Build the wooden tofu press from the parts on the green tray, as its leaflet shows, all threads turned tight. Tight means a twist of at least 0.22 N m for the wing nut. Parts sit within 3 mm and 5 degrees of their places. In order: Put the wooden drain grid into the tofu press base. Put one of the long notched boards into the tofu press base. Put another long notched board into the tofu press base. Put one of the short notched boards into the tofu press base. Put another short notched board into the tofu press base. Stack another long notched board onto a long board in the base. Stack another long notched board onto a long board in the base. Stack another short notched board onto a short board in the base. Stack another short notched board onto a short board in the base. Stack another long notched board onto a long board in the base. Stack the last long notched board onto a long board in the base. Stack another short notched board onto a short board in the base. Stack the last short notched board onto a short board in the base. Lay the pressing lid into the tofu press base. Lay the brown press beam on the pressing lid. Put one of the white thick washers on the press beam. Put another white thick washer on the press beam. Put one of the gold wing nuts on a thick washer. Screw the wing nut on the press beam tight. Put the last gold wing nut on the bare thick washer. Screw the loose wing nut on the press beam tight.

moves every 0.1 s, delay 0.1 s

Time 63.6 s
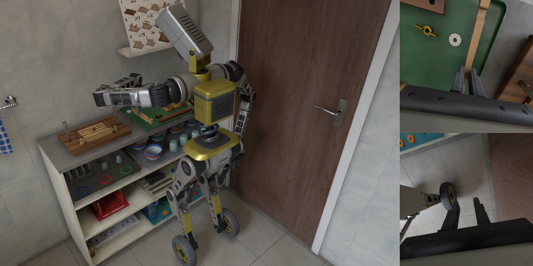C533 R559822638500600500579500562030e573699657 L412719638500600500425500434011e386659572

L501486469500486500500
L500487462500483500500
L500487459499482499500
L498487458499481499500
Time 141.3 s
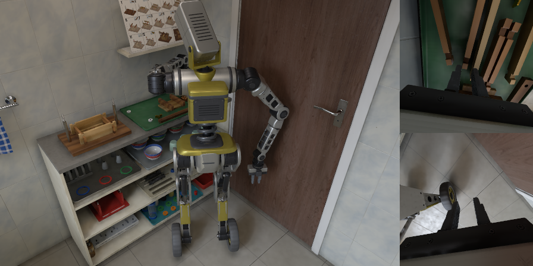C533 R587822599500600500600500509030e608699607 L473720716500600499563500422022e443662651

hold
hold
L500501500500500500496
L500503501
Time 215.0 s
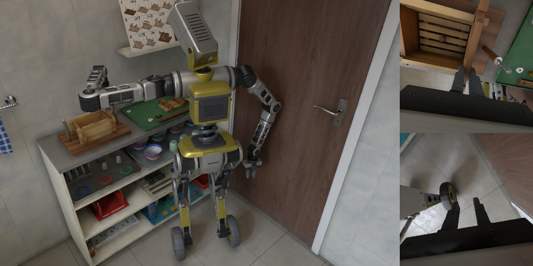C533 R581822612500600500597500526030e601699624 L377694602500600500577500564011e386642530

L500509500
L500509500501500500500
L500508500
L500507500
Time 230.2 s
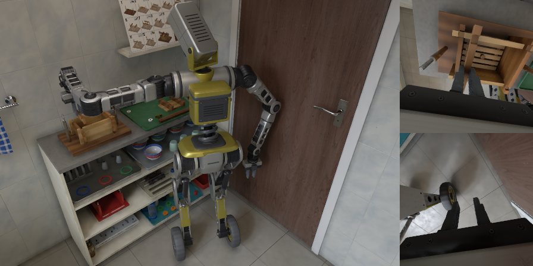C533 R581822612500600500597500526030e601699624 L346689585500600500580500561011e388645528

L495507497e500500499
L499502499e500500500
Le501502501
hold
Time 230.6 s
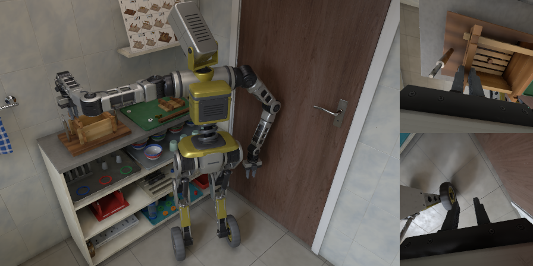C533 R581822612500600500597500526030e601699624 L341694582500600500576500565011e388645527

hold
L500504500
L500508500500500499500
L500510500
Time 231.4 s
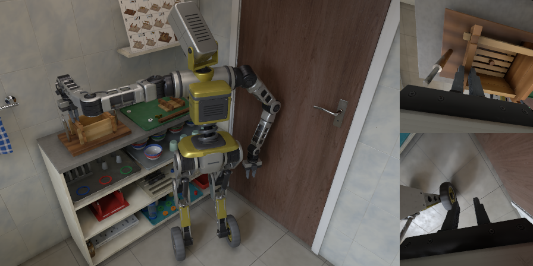C533 R581822612500600500597500526030e601699624 L341698582501600500576500565011e388645527

L500505501
L500504500
L500504500
hold
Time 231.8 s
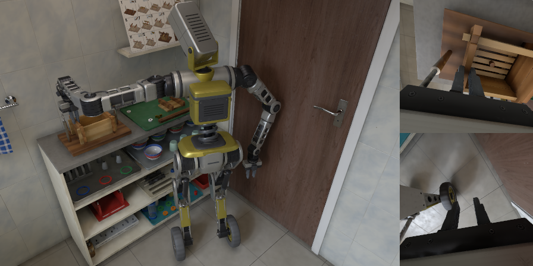C533 R581823612500600500597500526030e601699624 L341700582500600501576500565011e388645527

hold
L500503500
L499502500
hold
L499502499
hold
L500502498
L501502498
hold
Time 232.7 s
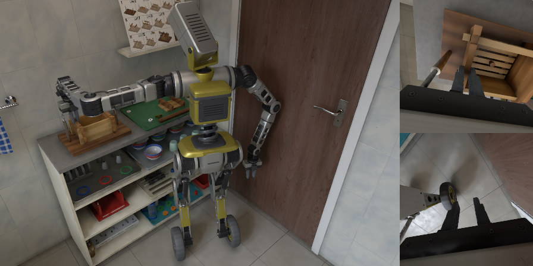C533 R581822612500600500597500526030e601699624 L341700582500600501576499564011e388645527

L502502500
L501502501
hold
L499502501
hold
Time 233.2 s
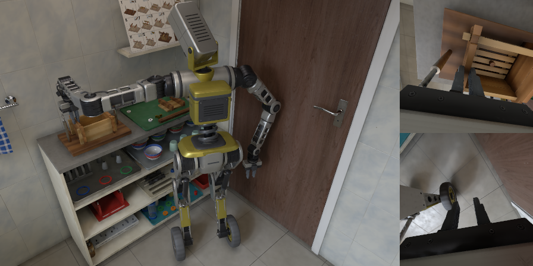C533 R581822612500600500597500526030e601699624 L341700582500600501576500565011e388645527

L498502500
hold
L500502499
hold
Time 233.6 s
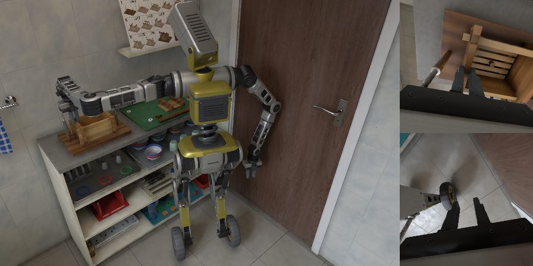C533 R581822612500600500597500526030e601699624 L341700582500600501576499564011e388645527

L500503500
L500504500
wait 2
L500503500
L500502500
L499502500
L498502499
L499502498
L500502497
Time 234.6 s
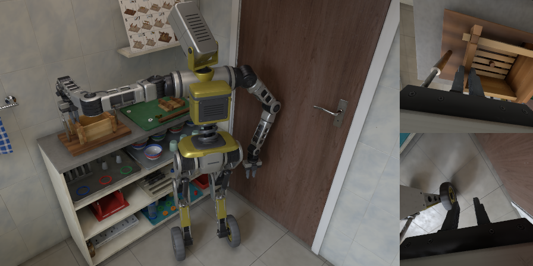C533 R581823612500600500597500526030e601699624 L341700582500600501577499564011e388645527

L502502497
L503502498
L503502501
L502502502
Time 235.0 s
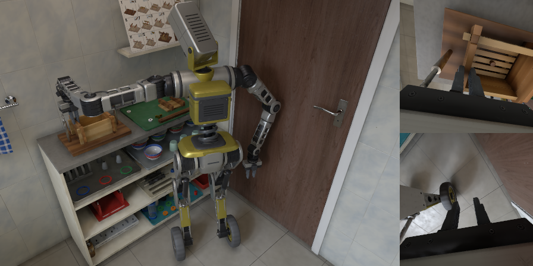C533 R581822612500600500597500526030e601699624 L341700581500600501576500565011e388645527

L500502503
L498502503
L497502502
L497502500
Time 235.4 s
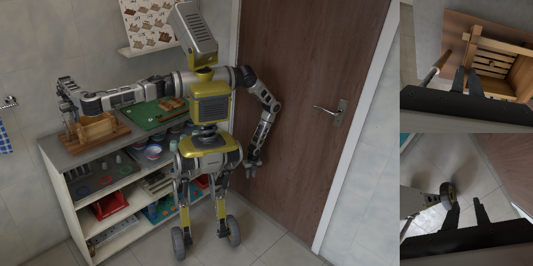C533 R581822612500600500597500526030e601699624 L341700582500600500576500565011e388645527

L499502498
L500502498
hold
L501503499
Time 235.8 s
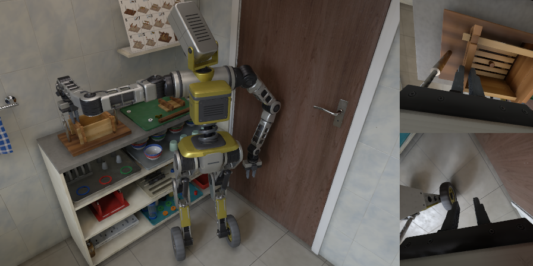C533 R581822612500600500597500526030e601699624 L341700582500600501577499564011e388645527

L501504499
hold
hold
L500504499500500500511
hold
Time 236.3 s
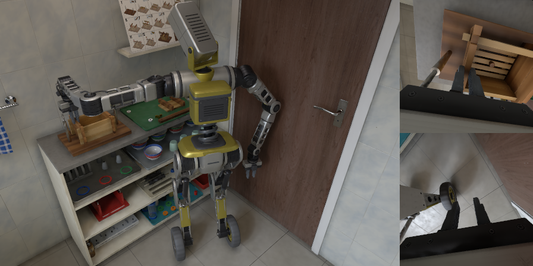C533 R581823612500600500597500526030e601699624 L341700582500600500576500564011e388645527

L500503499500500500500
hold
hold
hold
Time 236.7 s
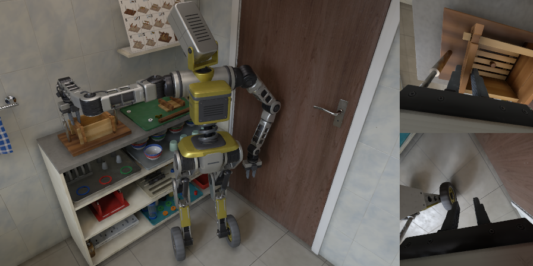C533 R581822612500600500597500526030e601699624 L341701582500600500577500564022e388645527

L500491500500500500506
L500483500
L503483501
L506487503
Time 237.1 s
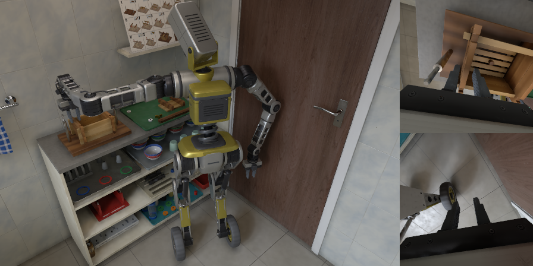C533 R581822612500600500597500526030e601699624 L341697582500600500577500564028e388645527

L514492508
L523497514
L534500519500501500500e500502498
L541502522e500503499
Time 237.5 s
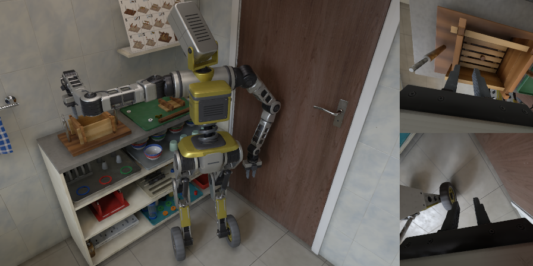C533 R581822612500600500597500526030e601699624 L347694585500600500577500564028e388644527

L545502523e500503503
L547500524500501499500e497501505
L548499525e494500510
L547500526e491500515
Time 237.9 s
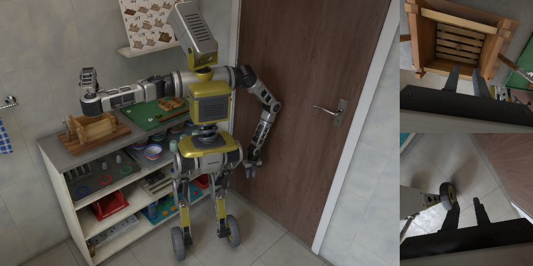C533 R581822612500600500597500526030e601699624 L368694597500600500578500563028e388645527

L545503528
L544506530
L542508532500499500500
L540509534
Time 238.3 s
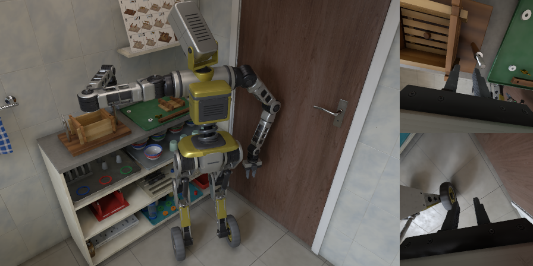C533 R581822612500600500597500526030e601699624 L388696609500600500577500563028e383645536

L539510536
L537510537
L536510538
L535510539
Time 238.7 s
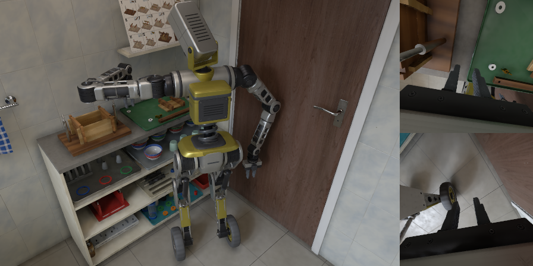C533 R581822612500600500597500526030e601699624 L404700625500600500577501564028e376645556

L534511540501499500500
L534511539e505501556
L534512539
L533512539
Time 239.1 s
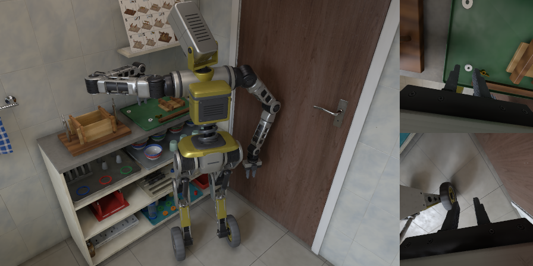C533 R581822612500600500597500526030e601699624 L419705643499600500576501565028e376646581

L534513539500500499500
L534511539
L534509539
L533508538
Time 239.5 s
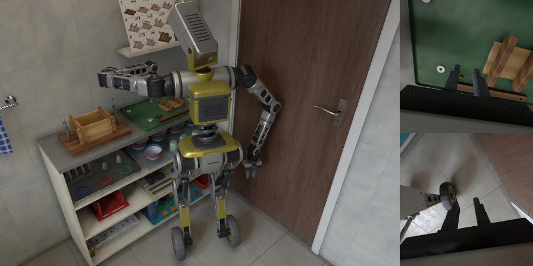C533 R581822612500600500597500526030e601699624 L434710660500600499576500565028e384649604

L529508533
L524508527
L515508518e516501517
L508509510
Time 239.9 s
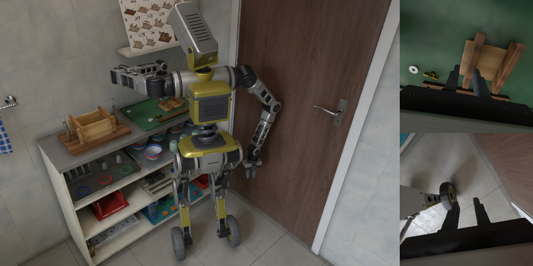C533 R581822612500600500597500526030e601699624 L445714673500600500576500565028e395652620

L503506504
hold
hold
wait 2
L500504501
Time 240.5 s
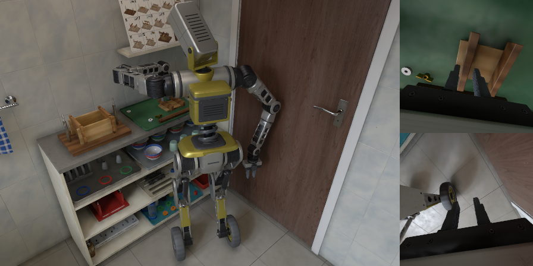C533 R581822612500600500597500526030e601699624 L447716675500600500576500565028e398652622

L501508501500501500500
L501508500
L500507500
L500509500
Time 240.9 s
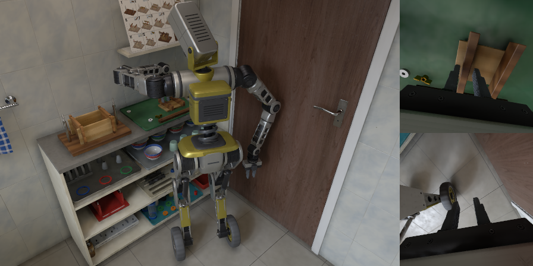C533 R581822612500600500597500526030e601699624 L447718675500600500577500564028e398654622

L500511500
L500511500
L500510500
L500507500
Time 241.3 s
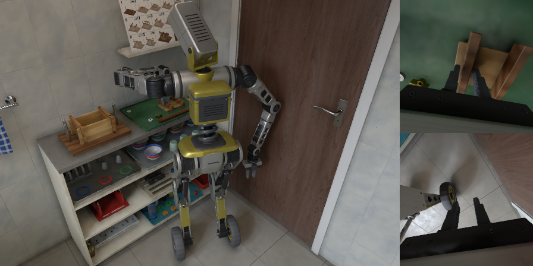C533 R581822612500600500597500526030e601699624 L447723675500600500577500564028e399656622

L500505500
hold
hold
hold
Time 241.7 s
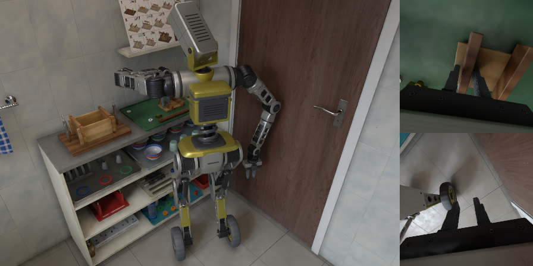C533 R581822612500600500597500526030e601699624 L447725675500600500577500564028e399657622

L500500500500500500472
hold
hold
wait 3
L500492500
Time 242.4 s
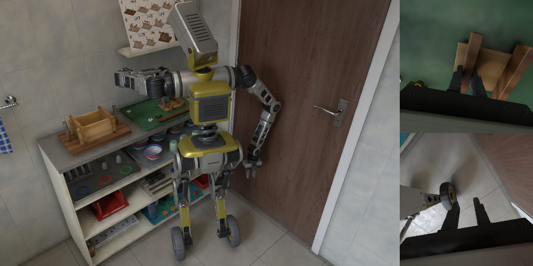C533 R581822612500600500597500526030e601699624 L447725675500600500577500564018e399657622

L499483498
L496477494
L491476487
L485476477
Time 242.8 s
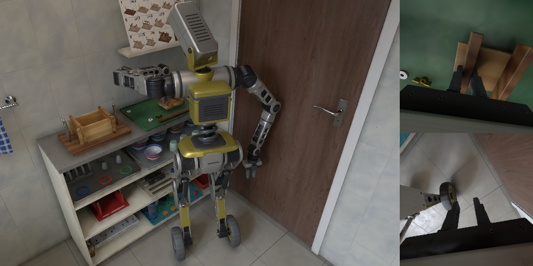C533 R581822612500600500597500526030e601699624 L446719674500600500577500564018e397654621

L479476469
L474476464e473486465
L472476463e474484462
L471474464
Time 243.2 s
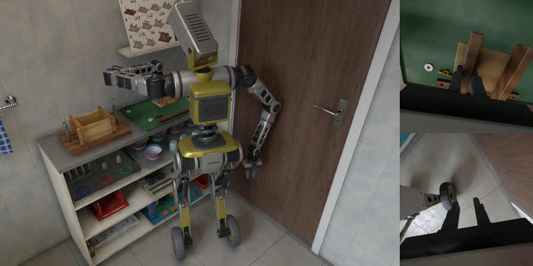C533 R581822612500600500597500526030e601699624 L439710663500600500577500564018e387649610

L470473465
L468471468
L467471470
L466470472
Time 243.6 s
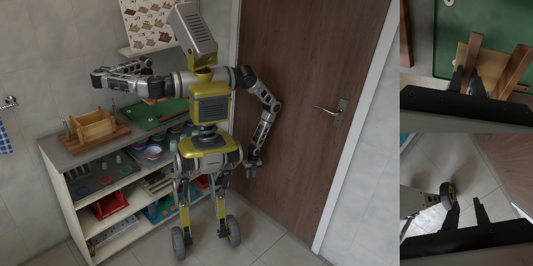C533 R581822613500600500597500526030e601699624 L425697646500600500577500564018e378644591

L465471473500501500500
L463471474
L462472474
L461474474
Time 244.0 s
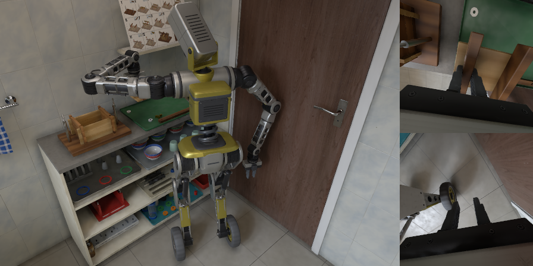C533 R581822612500600500597500526030e601699624 L410685634500600501578499563018e375642572

L461476474499501500500
L460478473
L459481472
L458486471
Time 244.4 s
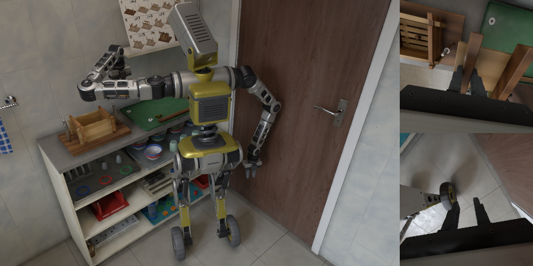C533 R581822612500600500597500526030e601699624 L393674622500600500578500562018e376643557

L457490470
L457495469
L458499468500499501500
L459504468
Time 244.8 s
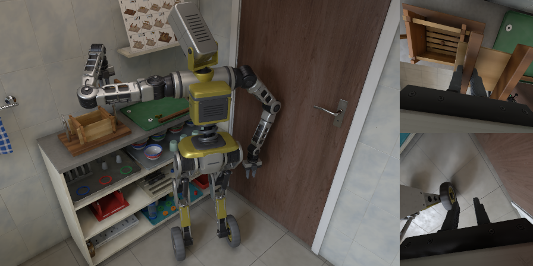C533 R581822612500600500597500526030e601699624 L375670609500600500578500562018e379645544

L459510468500499500500e511497474
Re498499499 L461519471e512489475
L464525474500499500500e512485479
L471528480e509490485
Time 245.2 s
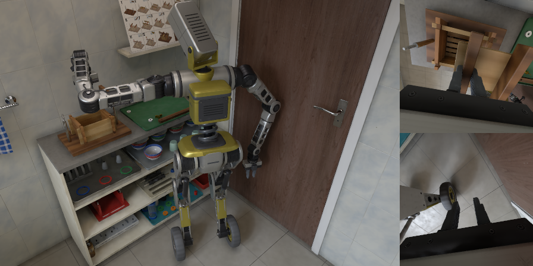C533 R581822612500600500597500526030e601699624 L358675596501600500577500563018e384644533

L478528486
L486525492
L493518496
L498509499
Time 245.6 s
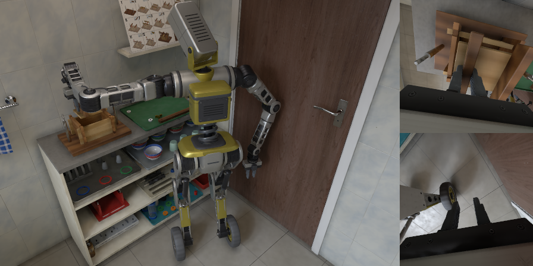C533 R581822612500600500597500526030e601699624 L348686589500600500577500564018e387641529

hold
L500500500
hold
L500500500
L500503500500499500500
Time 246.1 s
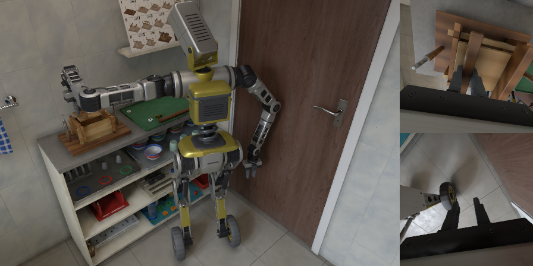C533 R581822612500600500597500526030e601699624 L347689588500600500577500564018e387641529

L501507500
L501508500
L500509500
L500510500
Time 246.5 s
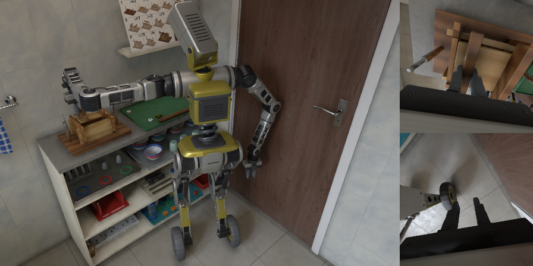C533 R581822612500600500597500526030e601699624 L347692588500600499576500564018e387641528

L500512500
L500511500
L500510500
L501507500
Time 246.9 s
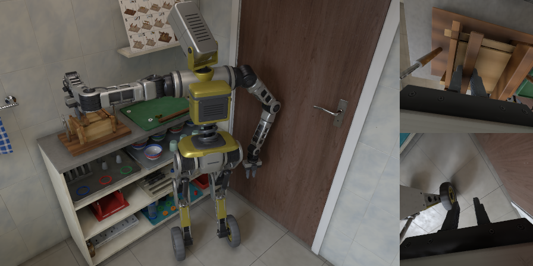C533 R581822612500600500597500526030e601699624 L347697588500600499576500564018e387641528

L501504500
L500501500
hold
L500500500
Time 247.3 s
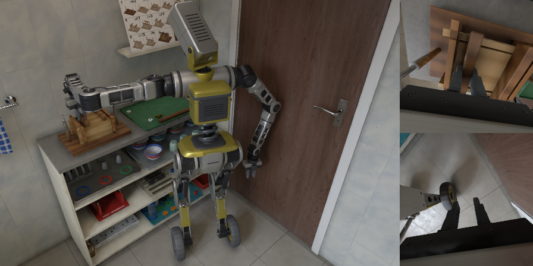C533 R581822612500600500597500526030e601699624 L347699588500600500577500564018e387641528

hold
L500501500500500500511
hold
hold
hold
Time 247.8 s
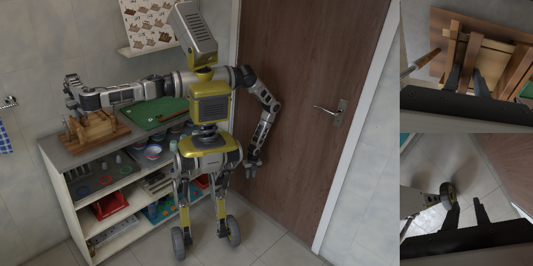C533 R581822612500600500597500526030e601699624 L347700588500600500577500564029e387641528

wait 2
L500490500
L500481500
L501479500
L503482501500501500500
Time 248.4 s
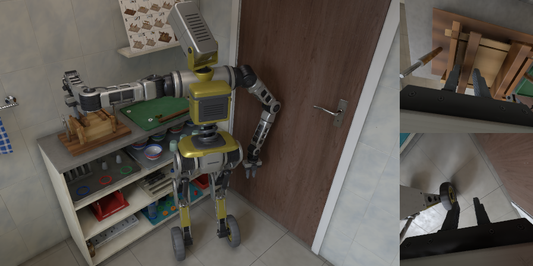C533 R581822612500600500597500526030e601699624 L347694588500600500577500564029e387640528

L511487505500504500500
L520492509500507500500e501503498
L531497513500511500500e501504498
L540501516500515500500e501502498
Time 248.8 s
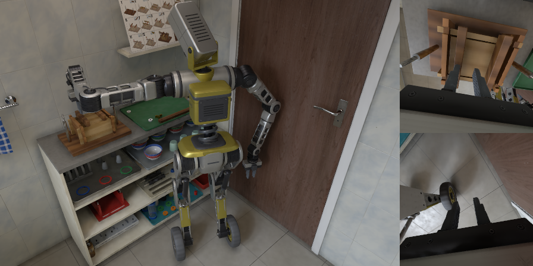C533 R581822612500600500597500526030e601699624 L354689591500600500581500558029e388641528

L547502518500517500500e500501500
L551501519500518500500
L551501520500518499500
L550502522500518499500
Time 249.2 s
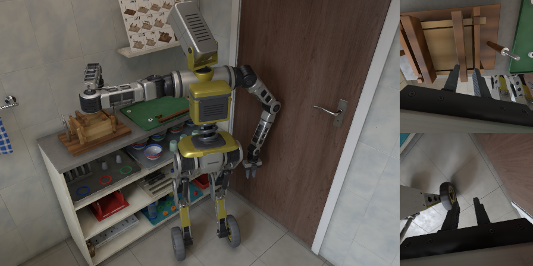C533 R581822612500600500597500526030e601699624 L374690599499600500593501536029e388641528

L547505527500518499500
L543508532500518499500
L539512536500518500500
L536514538500519500500
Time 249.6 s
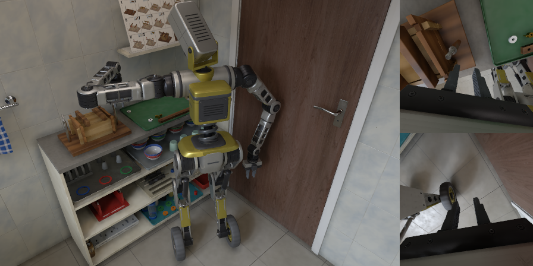C533 R581822612500600500597500526030e601699624 L394693612500600500600500509029e382642539

L535516537500519499500
L536518534500518499500
L538520530500518500500
L541520526501518500500e499509549
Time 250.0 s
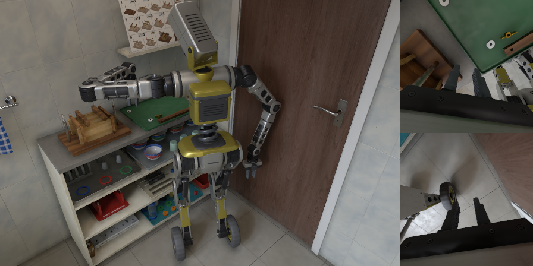C533 R581822612500600500597500526030e601699624 L409700627500600499598500481029e376646561

L543521521501518499500e504511547
L544521518501519500500e508513548
L546522515500519500500
L547521513500518500500
